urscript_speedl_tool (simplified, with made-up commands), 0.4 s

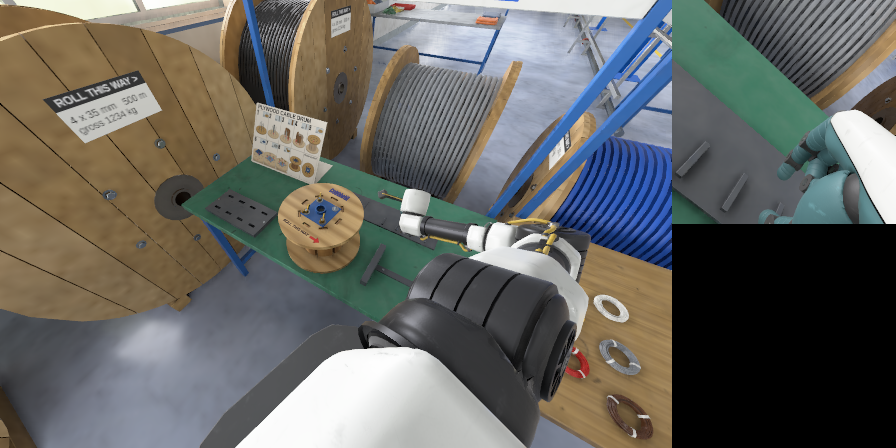R 262 659 570, 2 100 4, 40 -5 92, 16, tips 15 25 124, 15 69 125, 6 44 74, -10 40 66, -21 39 59. Base. Head -41 51. Camera 1546, 0 78 63, 100 0 0

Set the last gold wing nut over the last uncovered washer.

speedl(in_tool([-0.196, 0.115, 0.098, 0.08, -0.01, 0.25]), a=5)
rq_move(212)
set_thumb([0.000, 0.000, 0.000])
set_index([0.000, 0.000, 0.000])
set_middle([0.000, 0.000, 0.000])
set_ring([0.000, 0.000, 0.000])
set_little([0.000, 0.000, 0.000])
set_base([0.000, 0.000, 0.000])
set_head([0.00, 0.00])
